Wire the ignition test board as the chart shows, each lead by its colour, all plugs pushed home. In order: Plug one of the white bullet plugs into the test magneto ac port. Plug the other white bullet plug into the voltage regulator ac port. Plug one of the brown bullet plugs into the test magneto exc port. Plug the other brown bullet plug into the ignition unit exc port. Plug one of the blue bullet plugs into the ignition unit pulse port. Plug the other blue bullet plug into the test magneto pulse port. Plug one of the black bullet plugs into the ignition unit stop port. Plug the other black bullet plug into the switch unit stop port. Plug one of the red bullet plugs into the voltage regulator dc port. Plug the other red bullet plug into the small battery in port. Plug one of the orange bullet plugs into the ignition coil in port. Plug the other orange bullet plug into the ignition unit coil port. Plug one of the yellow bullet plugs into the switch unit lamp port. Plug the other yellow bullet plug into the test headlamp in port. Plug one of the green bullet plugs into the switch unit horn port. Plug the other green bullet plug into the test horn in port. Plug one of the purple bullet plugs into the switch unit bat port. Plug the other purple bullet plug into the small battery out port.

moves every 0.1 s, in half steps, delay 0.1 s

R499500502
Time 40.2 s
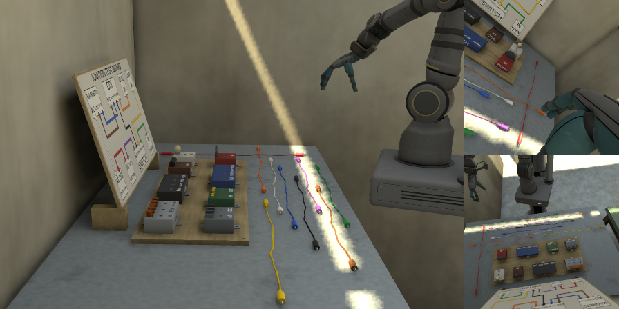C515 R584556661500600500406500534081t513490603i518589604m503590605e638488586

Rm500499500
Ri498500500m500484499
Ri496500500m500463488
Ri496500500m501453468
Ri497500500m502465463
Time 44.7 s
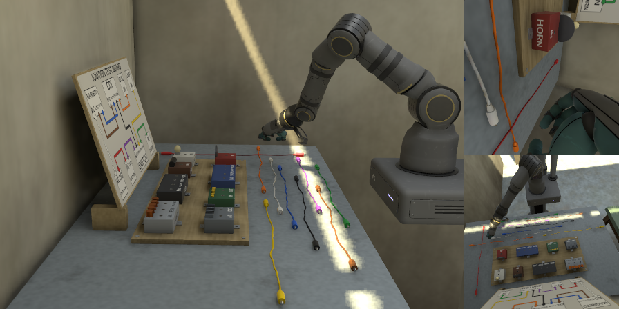C515 R534601670508564577400502510009t514523589i515553590m505536561e571513577

R497560512t500498501
R498536506499492502500
R499518502
hold
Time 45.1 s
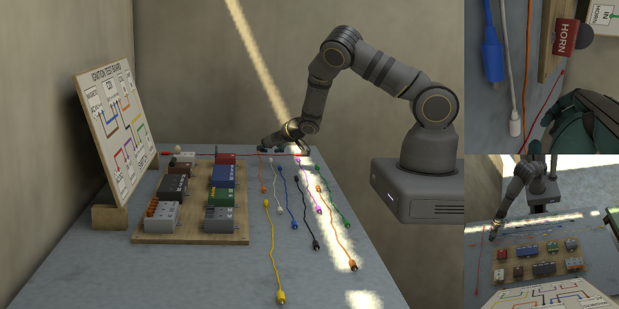C515 R533610672500564577400500500012t514522590i514557591m505536562e568520585

hold
hold
R499510497498500499500
R499518497
R499528494498502499500
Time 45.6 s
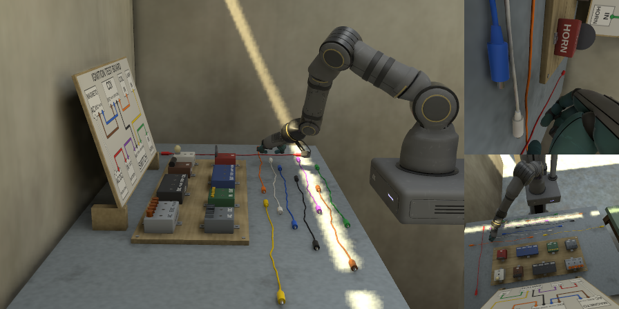C515 R533611672500564577400500500012t514522590i514557591m505536562e568521586

R500530496498502499500
R499528497
R499524497
R498518499
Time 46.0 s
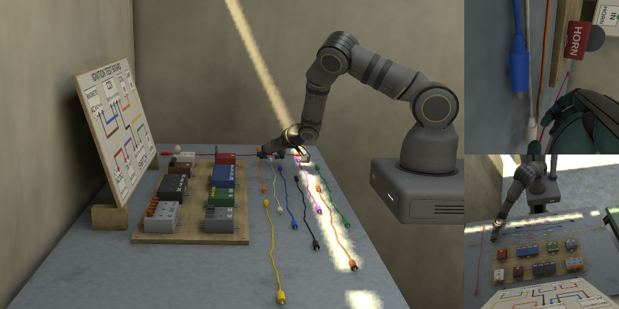C515 R533616671501565576400500500012t514522590i514557591m505536562e567524586

R500512500
hold
hold
hold
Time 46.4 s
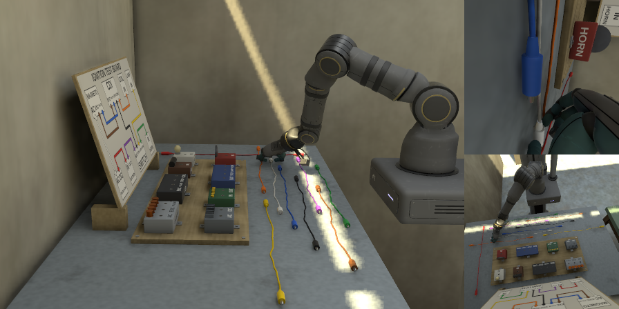C515 R533618671501565576400500501012t514522590i514557591m505536562e566526587

R500500500t500502500i500497500
Rt500505500i500495500
hold
Ri500495500
R500500500i500495500
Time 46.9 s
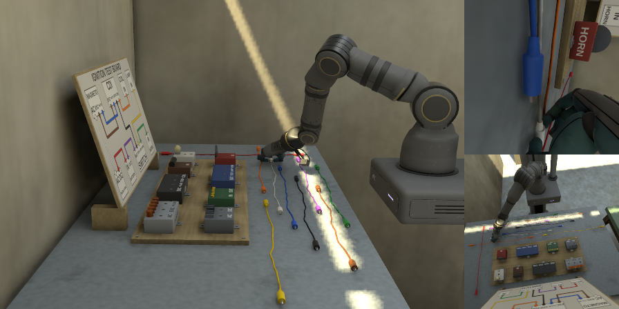C515 R533618671501565576400501501006t514526590i515553592m505536562e566526587

Rt500501500i500495500
Rt500502500
Rt501501499i501497498
Rt501506496i502492495m500500498
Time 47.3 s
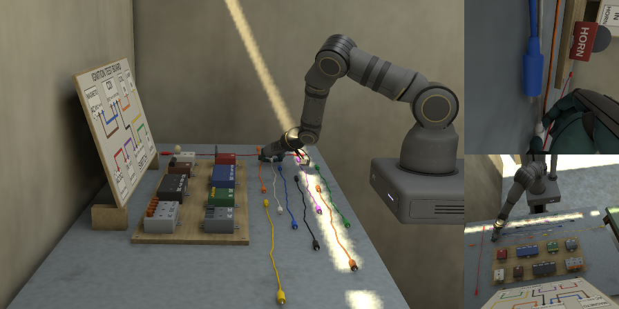C515 R533618671501565576400500500003t514527591i515550592m505536562e566526587

Rt502512493i503488492m500500497
Rt501513493i502487492
Rt502515493i503486492m500500497
hold
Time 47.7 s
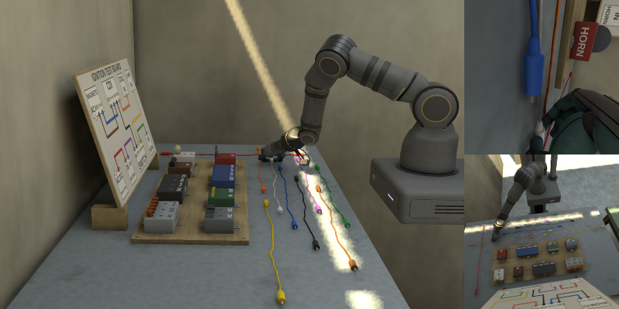C515 R533618671501565576400501501003t515527590i515549591m505536560e566526587

Rm500500497
hold
Rt502515492m500500497
hold
hold
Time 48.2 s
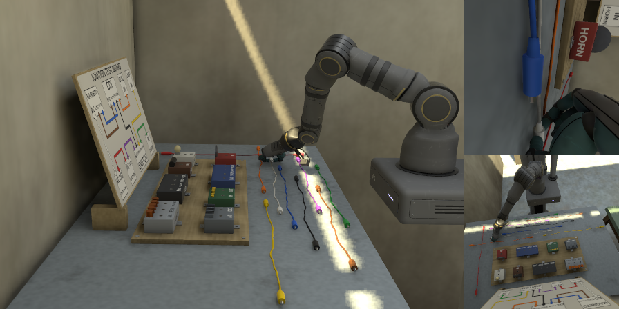C515 R533618671501565576400501500002t515527590i515549592m505536555e566526587

Rm500501498
R500498500
R500494500
R500488500
R499482502
R499478502
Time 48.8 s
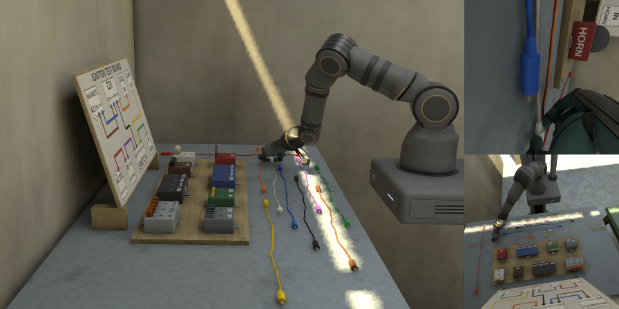C515 R533617671501565576400501500003t515528590i515549592m505537553e566525587

R499476502
R500476500
R498480499
hold
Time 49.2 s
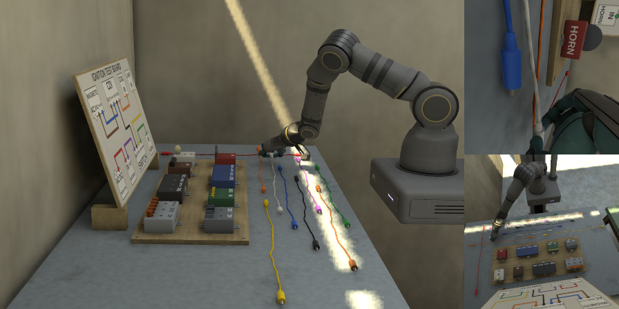C515 R533614671501565576400501501003t515528590i515549592m505537553e567523586

hold
hold
hold
R497468493497502501500
R492436486493502503500
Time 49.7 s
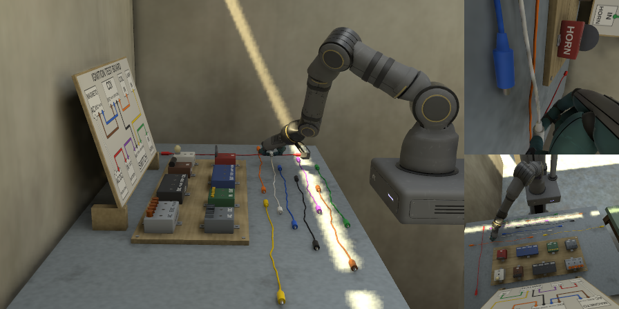C515 R533613671501565576400501500003t515528590i515549592m505537553e568521586

R486400470486506508500
R480380457476510511500
R471376437469516516500
R463382420463518517500
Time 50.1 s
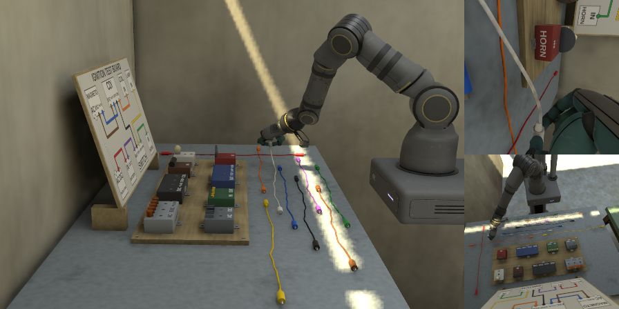C515 R531601667501569572400498503003t515528590i515549592m505537553e575511583

R456402401462518519500
R449424387462518519500
R445448375462516519500
R442468368460516518500
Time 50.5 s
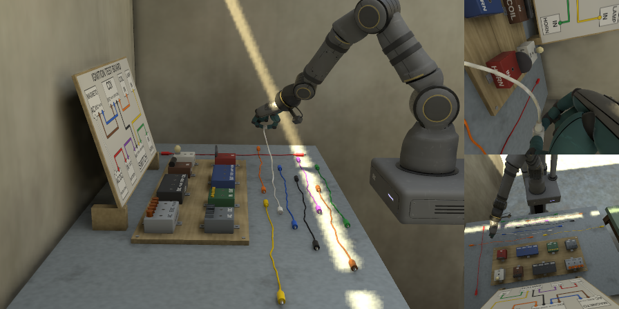C515 R525586654500582558401490513003t515528590i515549592m505537553e589498579

R441484365460516518500
R439492364460518518500
R439496364462518519500
R441498365462518519500
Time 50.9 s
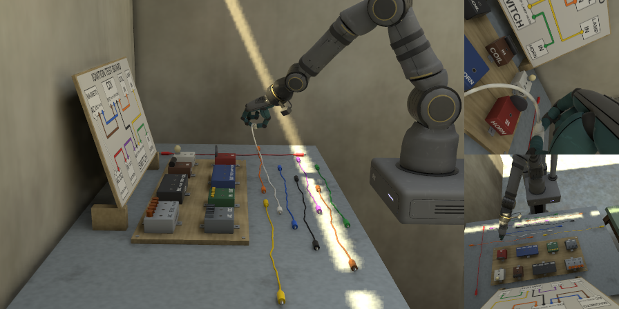C515 R516582633496591540404485525003t515528590i515549592m505537553e593495572

R442500364462516519500
R442500364462516519500
R440500363462516519500
R441498365462518519500
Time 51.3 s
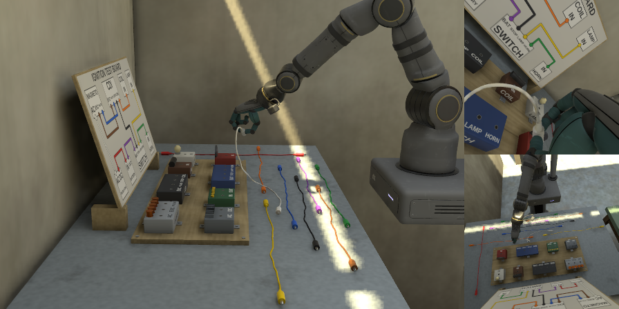C515 R508582615490596525408482535003t515528590i515549592m505537553e592495563

R441498365462518519500
R441498365460518518500
R442500364462516519500
R442500364462516519500
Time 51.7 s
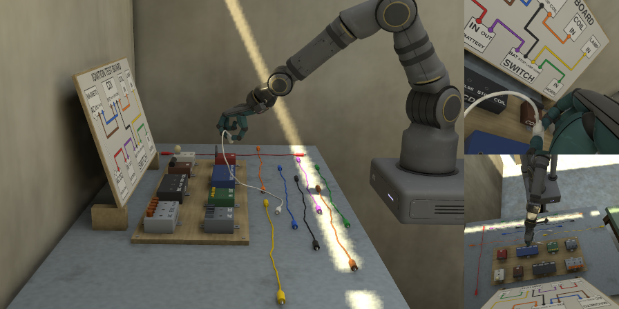C515 R499582593482598507414481547003t515528590i515549592m505537553e591497554

R442502364462516519500
R442500364462518519500
R441502365462518519500
R442502364462518519500
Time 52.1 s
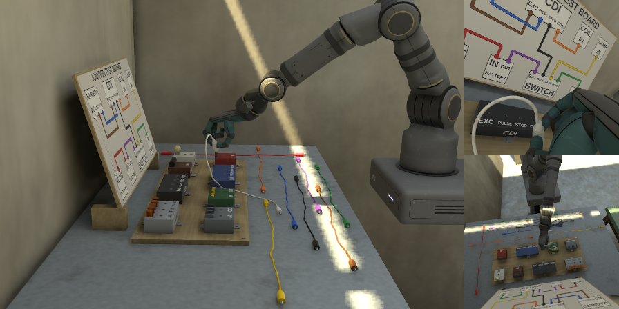C515 R489582569472595487421485559003t515528590i515549592m505537553e589501545

R442508364461516520500
R442514364461516520500
R446528369461516520500
R448546377462516519500
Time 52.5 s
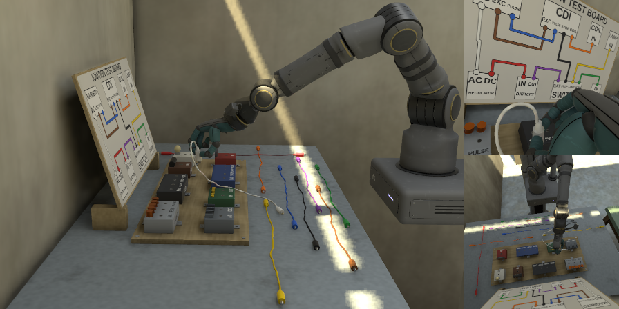C515 R480583548461588472428490569003t515528590i515549592m505537553e587509535

R456568398467514515500
R462584421474512512500
R472576451483508508500
R480560471
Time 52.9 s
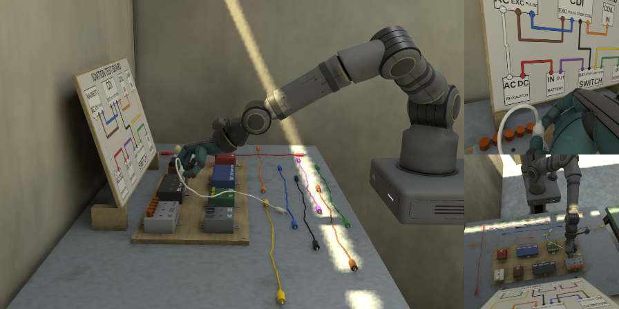C515 R472591531451578461435497576003t515528590i515549592m505537553e583521526

hold
hold
hold
hold
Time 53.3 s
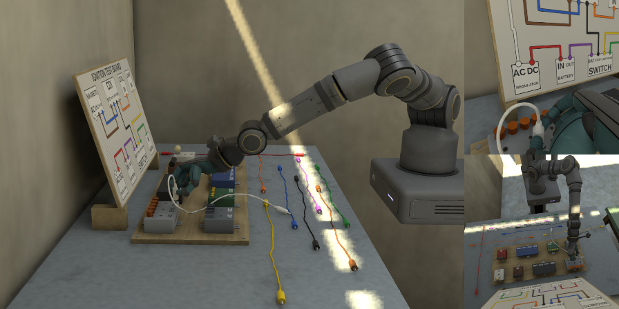C515 R470598527449575459436499577003t515528590i515549592m505537553e581528524

R501500503
hold
hold
hold
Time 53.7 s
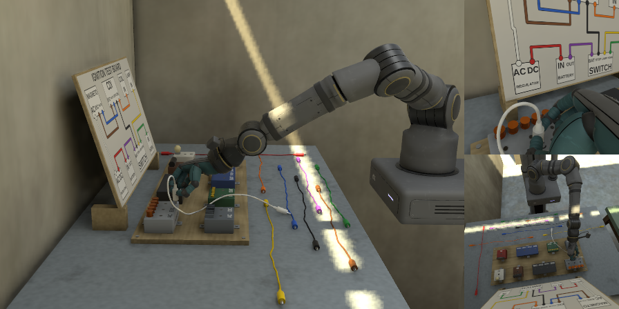C515 R470598527449575459436499577003t515528590i515549592m505537553e581528524

hold
hold
hold
hold
